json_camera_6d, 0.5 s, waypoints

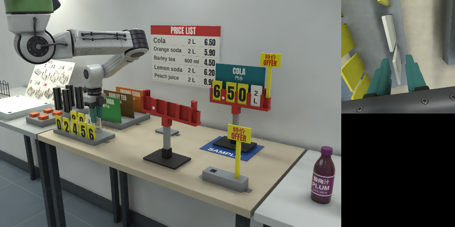R -354 27 1585, 2 96 30, 60 -24 76, 28. Base. Camera 1389, -2 -96 -30
{"arm": {"position": [-0.354, 0.027, 1.585], "rotation": [-0.799, -0.166, 0.579, 0.602, -0.245, 0.760], "gripper": 0.028}, "base": [0.000, 0.000, 0.000]}

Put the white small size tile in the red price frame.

{"arm": {"position": [-0.353, 0.027, 1.585], "rotation": [-0.798, -0.167, 0.579, 0.602, -0.245, 0.760], "gripper": 0.000}, "base": [0.000, 0.000, 0.000]}
